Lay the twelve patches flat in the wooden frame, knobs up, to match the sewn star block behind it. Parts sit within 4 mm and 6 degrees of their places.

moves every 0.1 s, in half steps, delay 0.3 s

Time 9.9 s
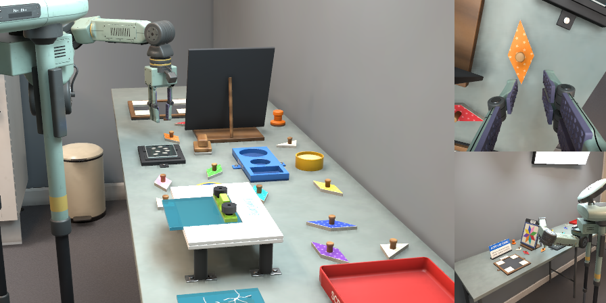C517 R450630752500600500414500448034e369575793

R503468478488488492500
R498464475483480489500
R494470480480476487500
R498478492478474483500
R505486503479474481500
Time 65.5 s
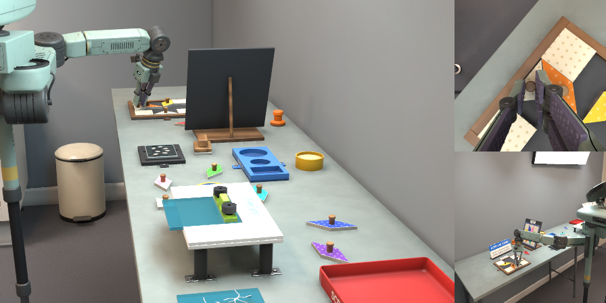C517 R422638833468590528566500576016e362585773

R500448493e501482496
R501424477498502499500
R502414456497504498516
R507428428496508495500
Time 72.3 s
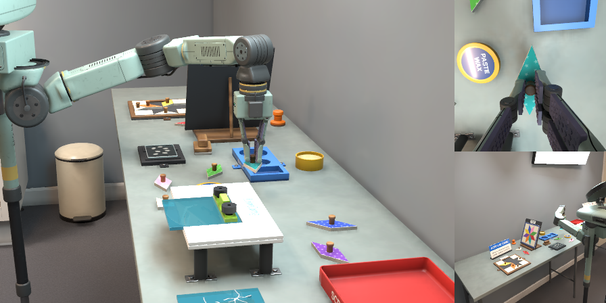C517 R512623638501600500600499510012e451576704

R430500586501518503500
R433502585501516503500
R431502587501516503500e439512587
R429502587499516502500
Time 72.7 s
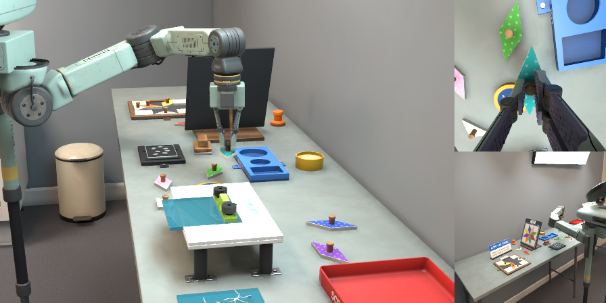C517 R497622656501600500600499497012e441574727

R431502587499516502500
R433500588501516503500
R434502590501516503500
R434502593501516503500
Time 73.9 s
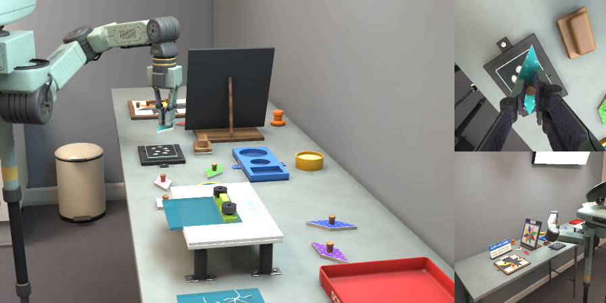C517 R455623713501600500593499463012e386580770

R459500602502514501500e412496495
R464500603501514498500e422498492
R466500607500516500500e435508493
R472500606502516501500e449500490
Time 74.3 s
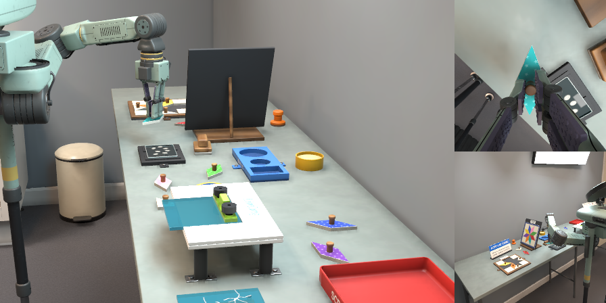C517 R444623735500600499587500452012e364580772

R474502605502516501500e458488487
R478500607503516499500e469496492
R480498611503516499500
R484500612502516501500e492498497
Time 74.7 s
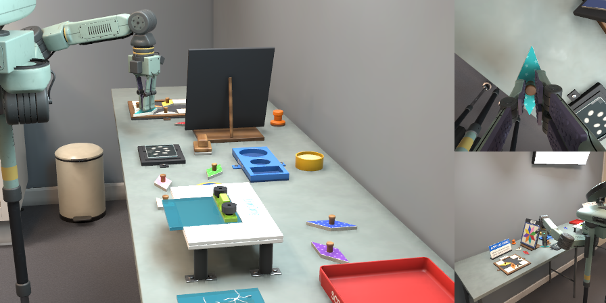C517 R437623757500600499582499442012e349581770

R488502609502514501500e503484495
R494500608503514499500e513494502
R497498610503516499500e523506508
R501502613501516498500
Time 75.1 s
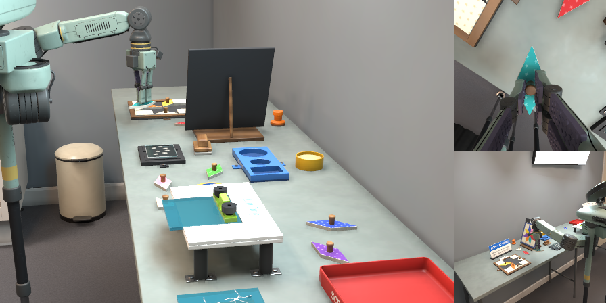C517 R432623781500600499574499433012e344581769

R503508609502514501500
R507516607503514499500
R509526604503516499500
R510540583503514499500
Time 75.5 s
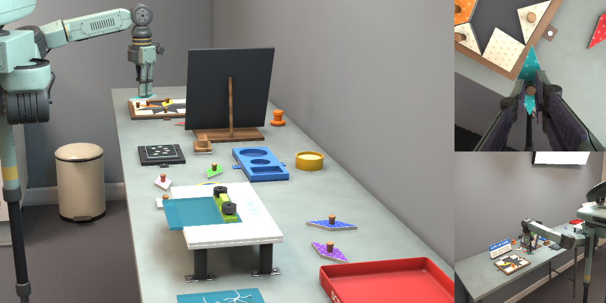C517 R430623805500600499566499425012e349581770

R510548561503510499500
R507544533
R505536515
R505520503
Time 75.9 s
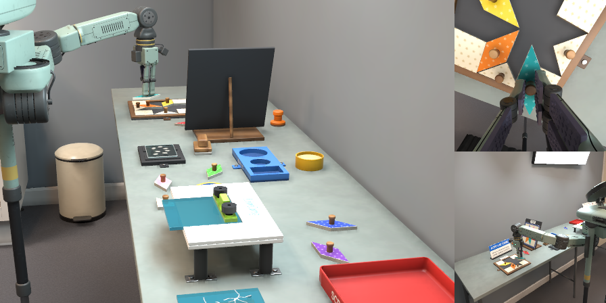C517 R431628826500600499558499419012e360585773

hold
hold
hold
R500504500
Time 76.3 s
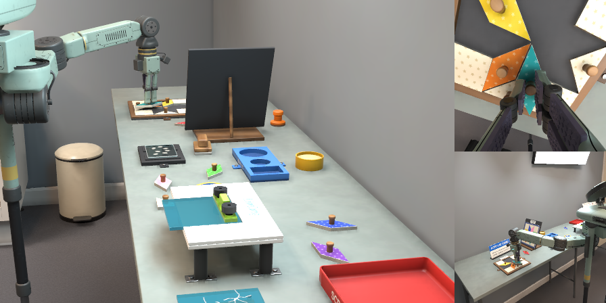C517 R431636831500600500556500417012e363589774

R502510501
R502514501
R501514498
R498512499
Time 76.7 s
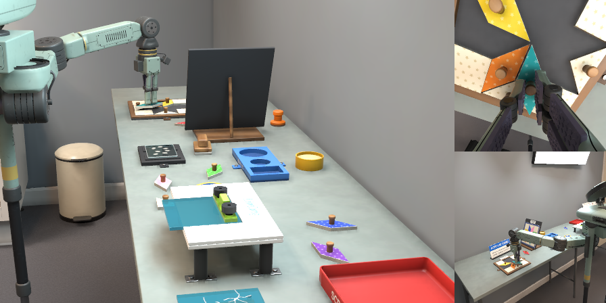C517 R432636831500600500556500417012e362589774

R498510499
hold
hold
hold
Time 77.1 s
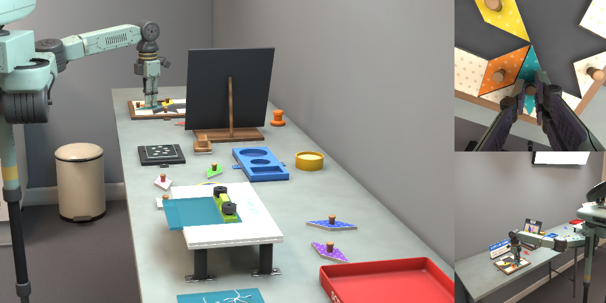C517 R432639831500600500557500418012e362590774

R500500500500500500510
hold
hold
hold
hold
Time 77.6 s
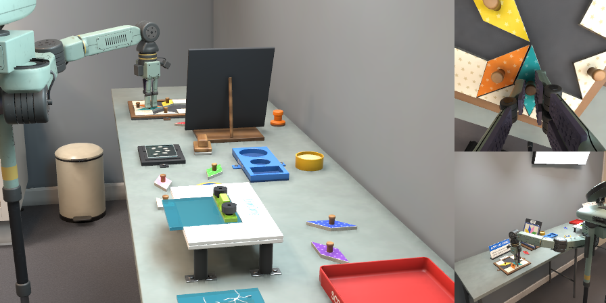C517 R432640830500600500556500417012e362591774

hold
R498486499
R499464494
R498442482
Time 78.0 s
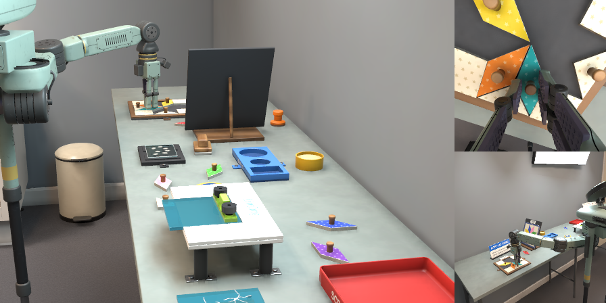C517 R432640830500600500556500417022e362591774

R496430459500502500500
R493438433500504500512
R491460415500504500500
R489480404499506502500
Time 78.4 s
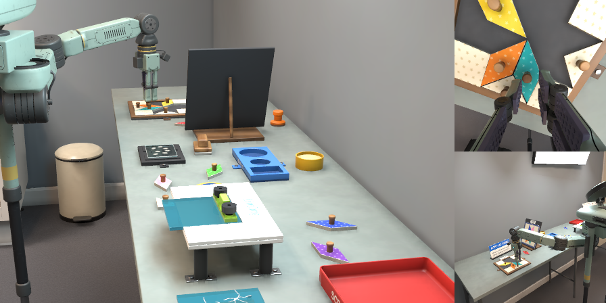C517 R431631828500600500556500417022e361587773

R488494401
R489500400497504501500
R488502397497506501500
R489500400497506501500
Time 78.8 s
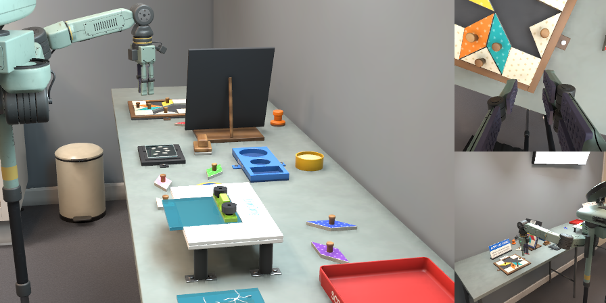C517 R429623809500600501553501415034e351582771

R488500397497504501500
R488502397497504501500
R490502398498506499500e481514497
R491500401e490532505
